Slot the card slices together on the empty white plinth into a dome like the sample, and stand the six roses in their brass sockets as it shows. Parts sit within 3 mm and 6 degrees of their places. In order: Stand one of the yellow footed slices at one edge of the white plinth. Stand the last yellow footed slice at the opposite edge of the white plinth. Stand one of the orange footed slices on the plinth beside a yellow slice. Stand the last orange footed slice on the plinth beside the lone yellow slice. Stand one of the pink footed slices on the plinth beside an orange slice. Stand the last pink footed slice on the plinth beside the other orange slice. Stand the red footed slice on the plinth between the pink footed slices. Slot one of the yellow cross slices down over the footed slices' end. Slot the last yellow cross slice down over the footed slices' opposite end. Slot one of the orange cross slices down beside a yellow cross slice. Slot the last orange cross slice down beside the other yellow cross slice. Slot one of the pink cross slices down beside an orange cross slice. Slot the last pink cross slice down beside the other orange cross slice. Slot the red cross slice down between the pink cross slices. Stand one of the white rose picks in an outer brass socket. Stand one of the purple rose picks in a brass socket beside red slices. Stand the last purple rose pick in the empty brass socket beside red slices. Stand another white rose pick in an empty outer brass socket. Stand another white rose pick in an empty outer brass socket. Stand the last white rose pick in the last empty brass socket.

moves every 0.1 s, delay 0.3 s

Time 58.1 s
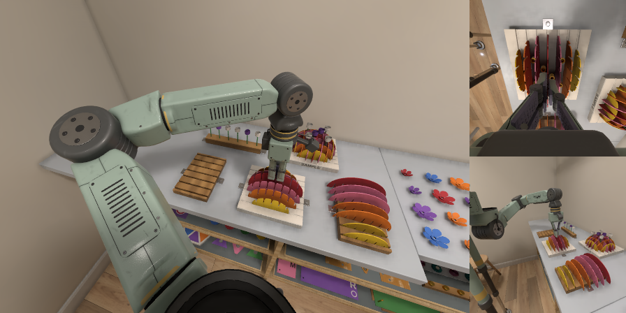C544 R527601337505600499531499595001e438548311

R502505499500500503500
R502505499500500502500
R502504499
R501503500
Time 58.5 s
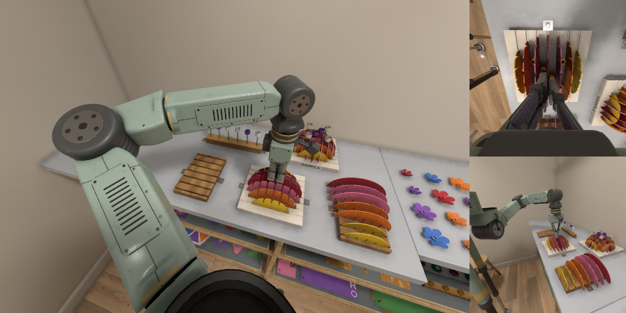C544 R527602337502600500531500595001e440547312

hold
hold
R500500500
hold
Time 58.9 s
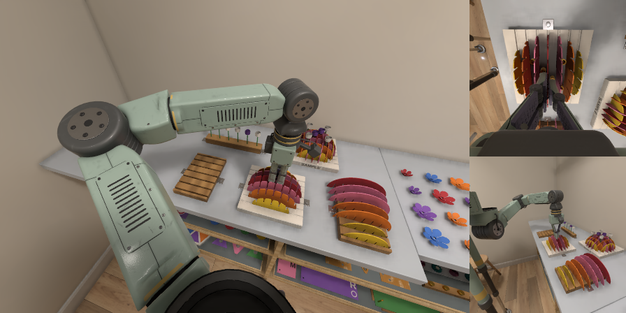C544 R528603337500600500531500595001e441547313

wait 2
R500500500500500500510
R500500500500500500503
R501497500
R501487500
R503480497
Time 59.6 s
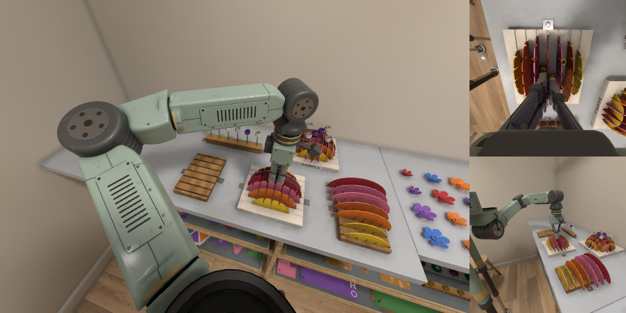C544 R528603336500600500531500595004e441547312

R510481492
R520485486
R532491478e525493515
R539495472500500500506e532503523
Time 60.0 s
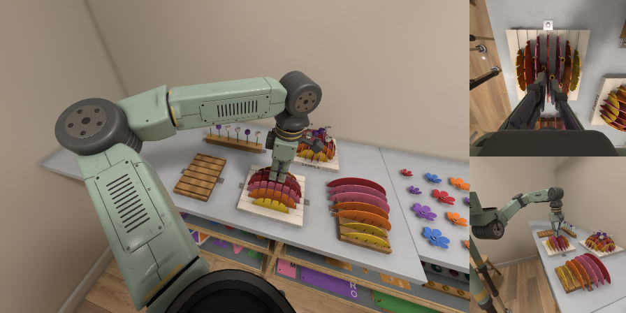C544 R528599336500600500531500595008e441545312

R542499470e537501523
R541500470e539494518
R543500469e544502521
R542500470e546506520
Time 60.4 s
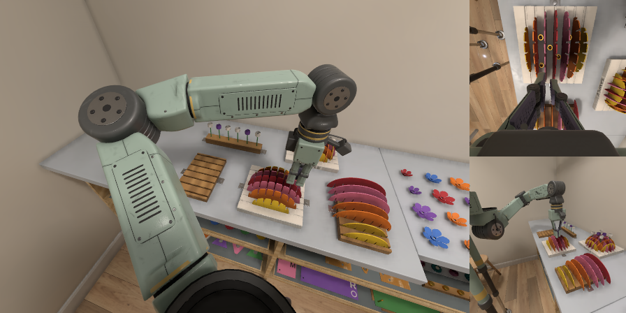C544 R541594327500600500531500595008e451542318

R542501470
R542500470e548498511
R542502470e551507512
R540508472e550508509
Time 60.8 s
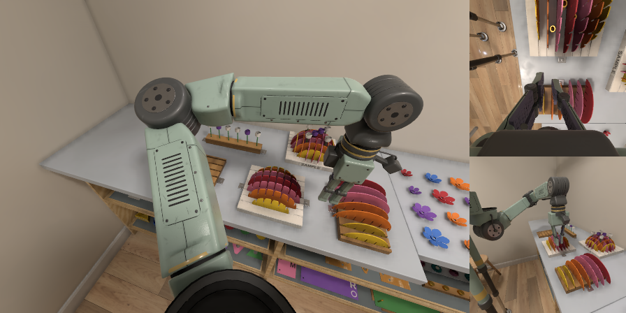C544 R558594314500600500531500595014e469542326

R533518476e541507505
R523524483
R512526491
R504521498
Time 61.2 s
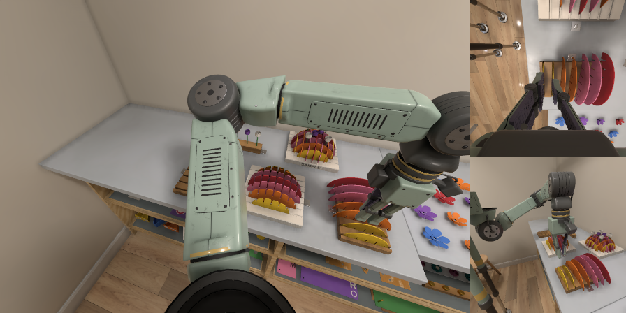C544 R576596302500600500531500595014e491543330

R501511500
R500503500500501500500
hold
hold
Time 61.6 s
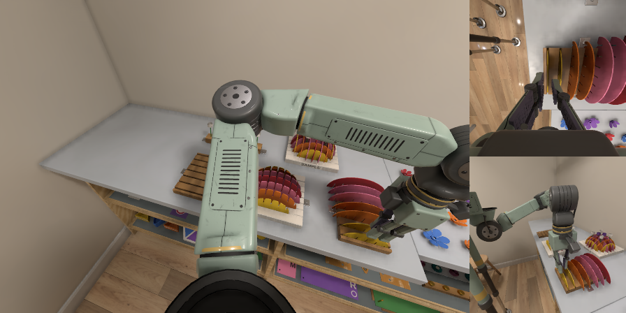C544 R582605297500600500531500595014e499546332

R499505501
R499510501
R499512500
R500510500
